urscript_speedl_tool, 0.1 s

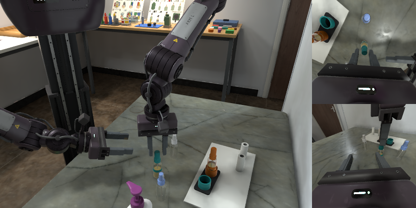R -102 480 622, 93 25 26, 27 0 -96, 70. L -2 471 572, 0 100 0, -100 0 -9, 30. Base. Camera 573, -1 47 88, 100 1 0

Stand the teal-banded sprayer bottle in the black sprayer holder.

speedl(in_tool([0.000, 0.000, 0.000, 0.00, 0.00, 0.00]), a=5) # right
rq_move(94) # right
speedl(in_tool([0.001, -0.002, 0.015, 0.00, 0.00, 0.00]), a=5) # left
rq_move(184) # left
set_base([0.000, 0.000, 0.00])
